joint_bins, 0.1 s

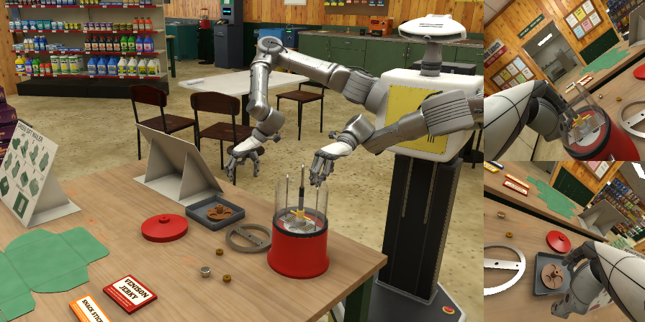R joints 100 99 -122 122 -129 57 -83, 480 -481 173, -1 -1 -100, 79 -62 0, 75, tips 11 5 134, 25 98 136, 7 95 135, -11 43 71. L joints 101 15 -102 124 31 -100 132, 512 -158 251, 41 -5 -91, -90 12 -41, 3, tips 17 -40 133, 26 -59 135, 7 -59 135, -11 -47 60. Torso joints 681. Base. Camera 1569 411 794, -72 -59 -37, -64 77 0

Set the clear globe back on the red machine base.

124 117 130 124 124 121 127 140 128 130 128 128 126 128 128 125 128 128 128 128 130 129 130 129 131 128 127 28 127 132 129 128 125 128 128 123 128 128 128 130 128 128 128 128
